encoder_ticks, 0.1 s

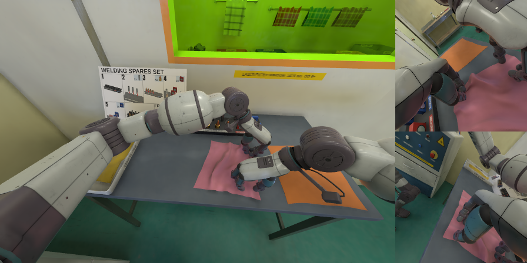R joints 101 73 -81 140 88 -51 -22, 452 -148 21, 1 1 -100, 11 99 1, 27, tips 21 24 155, 30 71 154, 6 72 154. L joints 100 19 -73 102 84 -68 -26, 605 -191 21, 2 -1 -100, 20 98 0, 0, tips 21 -45 154, 30 -63 152, 6 -63 151. Torso joints 333. Base. Head 5 45. Camera 244 7 486, 71 6 -71, 9 -100 0
3199,2875,1125,3639,3055,1465,1799,27,21,24,155,30,71,154,6,72,154,3183,2265,1217,3207,3006,1271,1751,0,21,-45,154,30,-63,152,6,-63,151,333,0,0,2048,2105,2560

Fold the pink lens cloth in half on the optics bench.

3197,2877,1127,3638,3061,1471,1795,25,22,37,153,30,85,154,6,85,154,3182,2266,1218,3206,3006,1271,1749,0,18,-45,154,30,-62,152,6,-64,150,333,0,0,2048,2106,2560
